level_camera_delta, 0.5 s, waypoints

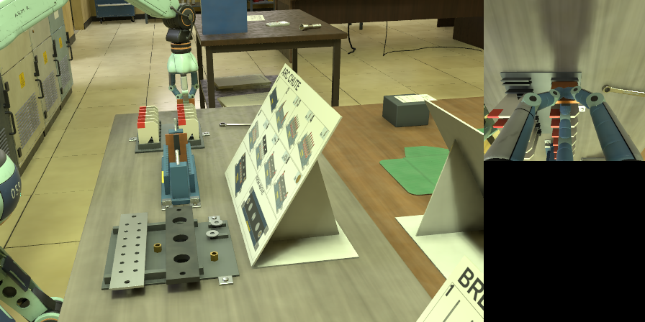R -187 451 1635, 1 100 -1, 92 -1 -38, 4, tips 0 -7 147, 6 2 145, -14 10 146. Base. Camera 530, -1 37 93, 100 3 0

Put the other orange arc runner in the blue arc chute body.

R501397490501494500507t500520488i478489484m522484485 B500500500
